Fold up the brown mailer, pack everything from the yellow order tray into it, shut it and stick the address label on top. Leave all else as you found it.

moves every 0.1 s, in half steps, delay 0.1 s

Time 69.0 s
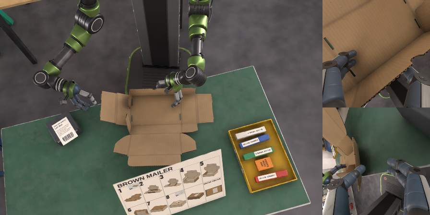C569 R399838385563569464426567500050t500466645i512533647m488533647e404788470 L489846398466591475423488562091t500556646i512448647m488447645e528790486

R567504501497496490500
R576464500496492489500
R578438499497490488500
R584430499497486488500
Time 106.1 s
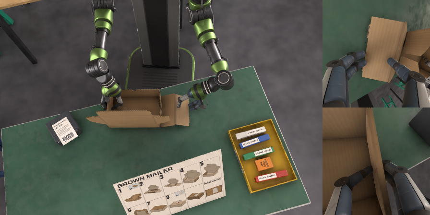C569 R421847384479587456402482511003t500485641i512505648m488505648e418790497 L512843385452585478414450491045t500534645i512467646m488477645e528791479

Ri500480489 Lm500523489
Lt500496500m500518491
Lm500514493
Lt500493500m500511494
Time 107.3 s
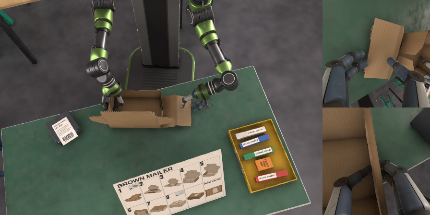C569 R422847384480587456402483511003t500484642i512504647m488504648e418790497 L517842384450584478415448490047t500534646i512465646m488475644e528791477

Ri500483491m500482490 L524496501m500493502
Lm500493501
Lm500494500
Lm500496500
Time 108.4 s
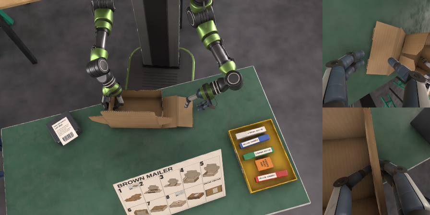C569 R422847384480587456402483511003t500484642i512504647m488503647e418790497 L521842384451584478415448490054t500536646i512465646m488465646e529791476

R500502503500498497500 Lt500499499i500501500m500501500
R498498503501492486500 L501502498500502500500t500497499i500502500
R495496504501486473500t500514494m500483491 L502502497t500493499i500505500m500505500
R492496504499484462500 L501504498t500498500i500501500m500502500
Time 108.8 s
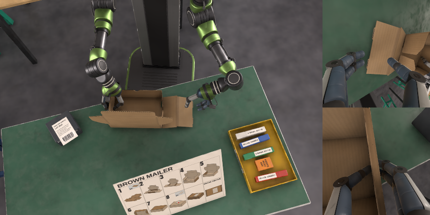C569 R422847385484588455401487508003t500483642i512504647m488503647e418790497 L521842384450584478415448491051t500534645i512466646m488466646e529791476

R490496500497484458500t500512495i500486493m500485492 L498502499t500501500
R489496502497484455500t500509497i500490495m500489494 L496502502m500499500
R489496502497484455500t500511496m500488494 L493502502
R489498502498484453500t500514494i500489495m500487494 L493502502
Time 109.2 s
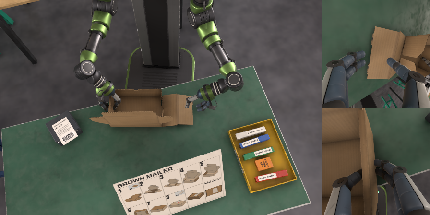C569 R421846385510588454401510499005t500481643i512502646m488503647e419790494 L521842383450584479415448491049t500533645i512467646m488467646e529791475

R490498500498486456500t500517492i500488494m500486493 L493502502
R492498501499490469500t500519491m500485493
Ri500488494
hold
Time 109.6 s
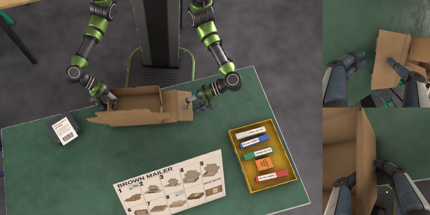C569 R420846384532583455405532492005t500480643i512502646m488503647e418791488 L520843383450584479415448491049t500534645i512467646m488467646e529791475

Lt500501501
hold
hold
hold
hold
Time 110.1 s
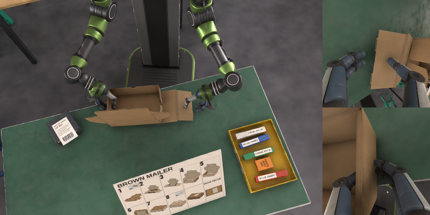C569 R420846385533583455406532491005t500480643i512502646m488503647e418791487 L520843383450584479415448491050t500535646i512467646m488467646e529791475

R499496502i500489495m500486494
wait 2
R500498503
hold
Rt500520490 Lt500499499
hold
L500500503500502507500
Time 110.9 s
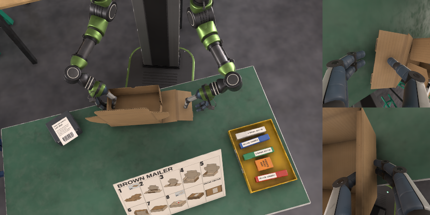C569 R420846385532583455406532491005t500480643i512502646m488503647e418791487 L520843383450584479415448491050t500535646i512467646m488467646e529791475

L501498506496504522500
L501496508493506535500
L497496508490506543500
L488496506491506538500
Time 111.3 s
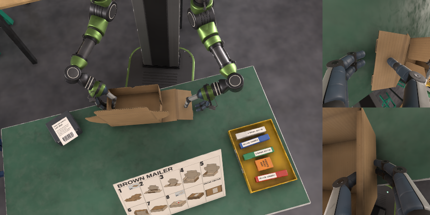C569 R420846385533583455406532491005t500481643i512502646m488503647e418791487 L520843384442579478420440493050t500534645i512467646m488467646e530790473

L474496505494504528500t500500501
Rt500520490i500490496m500487494 L464496505498502516500
L455496503
L458498503
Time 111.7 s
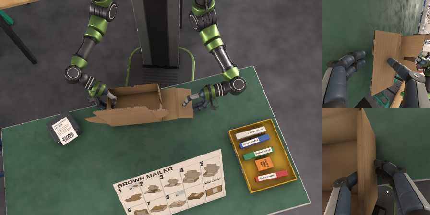C569 R420846385533583455406532491005t500481643i512502647m488503647e418791487 L516842385428566477433426498050t500534646i512467646m488467646e531790471

L466498502499500502500
R502498501500504507500 L478500503
R506500502501508521500
R508500503502512534500
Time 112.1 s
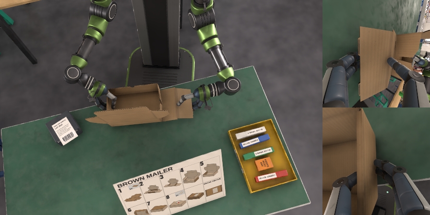C569 R420846385530584455405530492005t500481643i512502647m488503647e418791488 L510842385428565477433425498050t500534646i512467646m488467646e530790473

R510500503503516540500
R510500503501516541500
R509500502500516543500
R509500502500516543500
